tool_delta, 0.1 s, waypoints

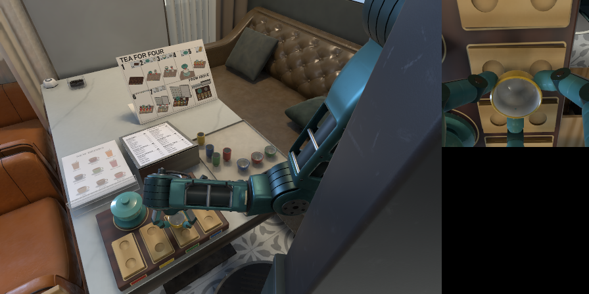R -116 645 375, 0 100 1, 1 1 -100, 41, tips 0 -28 152, 26 15 152, -24 14 152. Base. Camera 726, 1 69 72, 100 -2 0

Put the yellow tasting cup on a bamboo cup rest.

R456562500499500487486t500508497i491494497m510494496 B500500500
